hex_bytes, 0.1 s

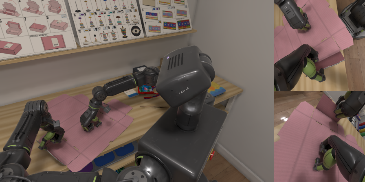R -225 721 654, 13 99 11, -78 17 -61, 9, tips 16 17 107, 20 37 69, 6 44 74, -10 41 66, -21 39 60. L -367 663 493, -27 87 -42, -44 -50 -75, 14, tips 15 -11 109, 20 -37 68, 6 -44 74, -10 -40 66, -22 -39 60. Base. Camera 1466, 1 57 82, 100 -2 0

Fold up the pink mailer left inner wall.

8027FA7FE800800800E908008008008008008008008008008008008008008008008067977C87F37FA7F8E958008008008008008008008008008008008008008008008007FE7FD
